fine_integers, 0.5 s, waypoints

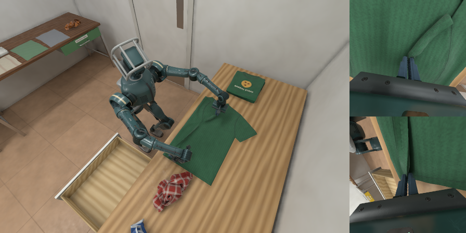R 509 -276 833, -58 0 -81, 81 0 -58, 5. L 631 225 834, -3 0 -100, -100 0 3, 5. Base. Camera 791 -587 1902, -34 46 -82, 84 55 -4
50895,-27594,83273,-18622,-18678,5961,530,63107,22527,83446,22035,-22052,-319,514,0,0,0

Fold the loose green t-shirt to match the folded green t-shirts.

50911,-27543,83286,-18624,-18685,5956,699,63160,22514,83351,22052,-22064,-281,685,-1,1,1
